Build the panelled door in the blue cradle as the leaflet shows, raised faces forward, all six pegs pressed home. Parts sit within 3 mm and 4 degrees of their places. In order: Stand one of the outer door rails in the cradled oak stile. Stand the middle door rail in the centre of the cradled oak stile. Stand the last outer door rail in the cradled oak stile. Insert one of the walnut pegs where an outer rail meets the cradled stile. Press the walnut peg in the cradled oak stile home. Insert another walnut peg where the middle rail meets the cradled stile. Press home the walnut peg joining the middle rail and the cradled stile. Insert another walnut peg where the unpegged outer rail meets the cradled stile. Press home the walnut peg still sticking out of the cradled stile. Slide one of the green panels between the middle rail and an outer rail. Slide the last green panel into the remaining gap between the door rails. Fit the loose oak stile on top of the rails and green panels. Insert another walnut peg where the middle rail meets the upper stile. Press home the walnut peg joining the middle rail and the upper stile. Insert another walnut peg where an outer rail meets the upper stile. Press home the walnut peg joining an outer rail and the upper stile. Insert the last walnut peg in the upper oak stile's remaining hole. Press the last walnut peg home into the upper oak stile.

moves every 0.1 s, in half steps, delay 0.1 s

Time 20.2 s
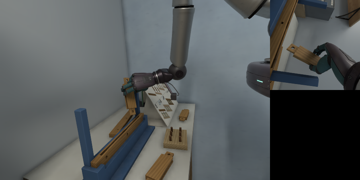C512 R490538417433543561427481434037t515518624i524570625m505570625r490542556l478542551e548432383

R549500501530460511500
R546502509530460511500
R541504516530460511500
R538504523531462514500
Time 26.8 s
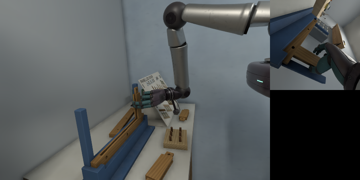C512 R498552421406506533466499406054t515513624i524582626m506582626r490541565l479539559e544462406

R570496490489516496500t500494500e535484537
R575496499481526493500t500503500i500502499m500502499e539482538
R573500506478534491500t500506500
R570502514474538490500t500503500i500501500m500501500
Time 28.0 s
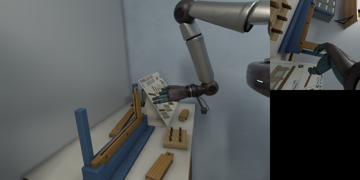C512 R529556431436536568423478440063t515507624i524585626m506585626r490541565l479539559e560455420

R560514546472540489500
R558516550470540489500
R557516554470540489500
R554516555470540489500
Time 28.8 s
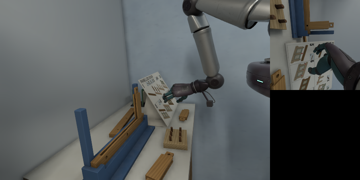C512 R548562448473565571404477485063t515507624i524585626m506585626r490541565l479539559e571447423

R553516563470538489500
R553516563470538489500
R556516562470538489500
R557518564470538489500
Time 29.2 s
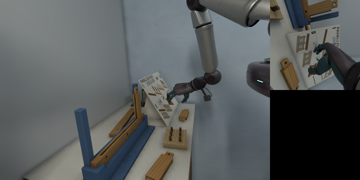C512 R557566457491577563402482509063t515507624i524585626m506585626r490541565l479539559e575442423

R556518562468538490500
R554518561468538490500
R553520558468538490500
R548524555469536491500
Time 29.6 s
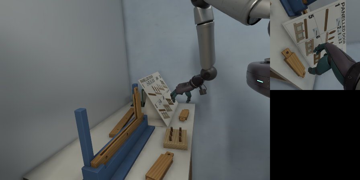C512 R565569466506586551405490528063t515507624i524585626m506585626r490541565l479539559e578439423

R539542545477526493500
R528558532485516494500
R516552519493508497500
R508532507
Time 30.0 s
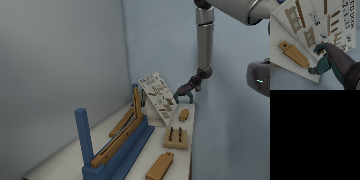C512 R572576474517592535410500544063t515507624i524585626m506585626r490541565l479539559e582443427

R504512501
hold
hold
hold
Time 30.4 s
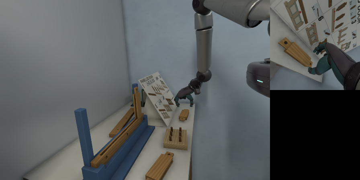C512 R573579474518592534411500545063t515507624i524585626m506585626r490541565l479539559e582445428

hold
R501516496
R504534495
R504546495
R504546495
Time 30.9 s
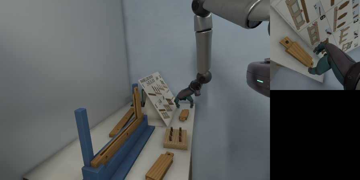C512 R573583474518592534411500545063t515507624i524585626m506585626r490541565l479539559e581449430

R503542497
R503536497t500505500i500495500m500495500
R503526499
R501516498t500505500i500495500m500495500
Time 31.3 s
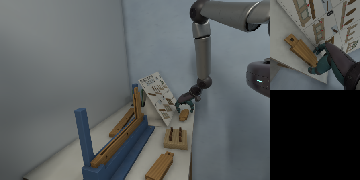C512 R573590474518592534411500545056t515511624i524582626m506582626r490541565l479539559e580455432

Rt500505500i500495500m500495500
Ri500495500m500495500
R501500498500502500500t500504500i500495500m500495500
Rt500504500i500495500m500495500
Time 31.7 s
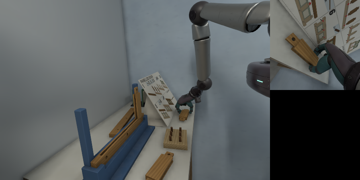C512 R573590474517592535411500545045t515516624i524577626m506576626r490541565l479539559e579456432

Rt500504500i500494500m500494500
Rt500499500i500494500m500499500
Ri500494500
Rt500509499i500496499m500495498
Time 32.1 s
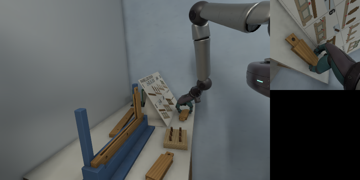C512 R573590474518592535411500546043t515515624i524572626m506574626r490541565l479539559e579456432

Rt502527494i499489497m500487496r500500498l501501498
Rt504541487i498483495m499481493r500500497
Rt504542485i498481494m499479492l501500497
Rt504542485i498480494m499478492r500500497l501500497
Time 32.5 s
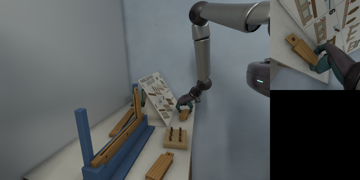C512 R573590474518592534411500546037t515520624i523571625m506572625r490541563l479539557e579456432

Rt504541485r500500497
Rm499478491l500500498
Rr500501497l500500498
hold
R501496498r500501497l500501498
R501476498e508478495
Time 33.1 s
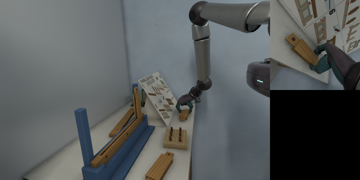C512 R573590474518592534411500546036t515519624i523570625m506572625r490541558l479539553e579456432

R498450495499502502500t504538486i498482495m499479492r500501498l500501498e513452483
R483428478497512507500t502530491i499486496m499483494r500501498e509430469
R464418459492524514500l500501499
R442420438488532521500t503534489i498484495m499481493r500501499
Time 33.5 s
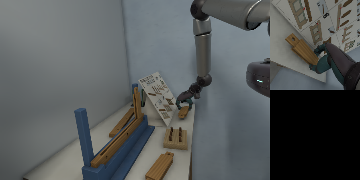C512 R572584473517593533413499549037t515519624i524571625m506572625r490542556l478541551e581450430

R430424424484538524500t503538487i498482495m499479492l500501500
R425430416484540526500t504541484i498480494m499478491
R423432411485540528500
R422436406486540531500
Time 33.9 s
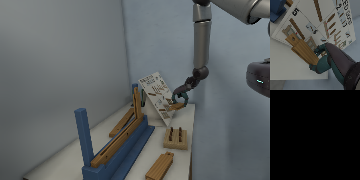C512 R559571459509597522427492568036t515520624i524571625m505572625r490543556l478542551e577435419

R421438404488540532500
R422442402488538532500
R424446403488538532500
R425452403489538534500
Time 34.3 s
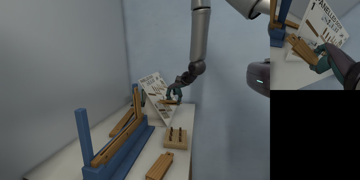C512 R548563446498599516442486581036t515520624i524571625m505572625r490543556l478542551e573429410

R427456404491536535500
R429460407492536538500
R430462407492534538500
R432466410494534538500
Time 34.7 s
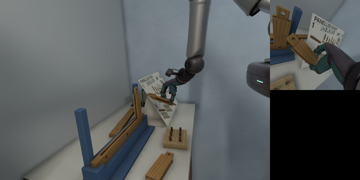C512 R535556431482597513463481591036t515520624i524571625m505572625r490543556l478542551e568424400

R433470412494532538500e464504465
R433476417494532538500
R432480419493532540500
R430484424494530543500
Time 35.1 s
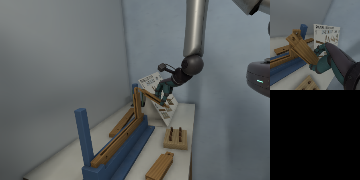C512 R523551418464592515484478596036t515520624i524571625m505572625r490543556l478542551e563424394

R431488427496530544500
R432490431496528544500t503540485m500477491
R433494434496528544500
R434496437496528544500
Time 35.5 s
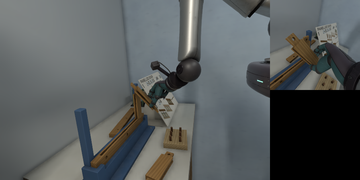C512 R510549405445581521507480598036t515520624i524571625m505572625r490543556l478542551e552431389

R435498439498528544500
R437502440498526544500
R438504442497524546500
R441506446497524546500
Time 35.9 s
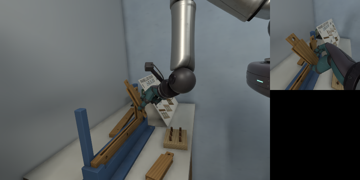C512 R499548396431566529526485595036t515520624i524571625m505572625r490543556l478542551e543440384

R444506451497524546500
R447508454497524546500
R449512459498522544500
R454524474499518536500
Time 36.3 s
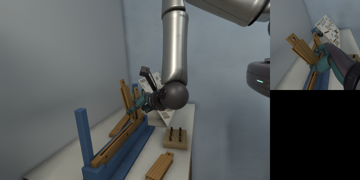C512 R490549390422550537539493592036t515520624i524571625m505572625r490543556l478542551e537447379

R459534489501512526500
R475530499e479550492
Re490530503
R497506501
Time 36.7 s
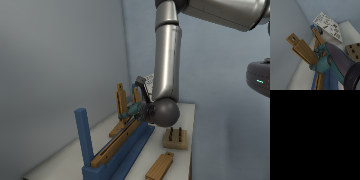C512 R484553388418539543546499589036t515520624i524571625m505572625r490543556l478542551e531459375

hold
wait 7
R503498503
hold
hold
